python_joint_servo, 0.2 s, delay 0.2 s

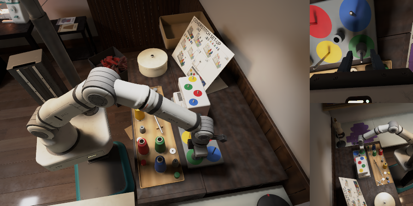R joints -65 47 80 0 53 -10, 333 578 943, 0 1 -100, 97 -26 0, 42. Torso joints 537. Base. Camera 602 339 1762, -58 15 -80, 31 95 -5
arm.servo_j([-1.130, 0.813, 1.390, 0.002, 0.932, -0.179])
arm.gripper.move(0.042)
torso.move(0.537)
base.move(0.000, 0.000, 0.000)

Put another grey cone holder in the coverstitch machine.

arm.servo_j([-1.116, 0.699, 1.436, 0.003, 0.999, -0.305])
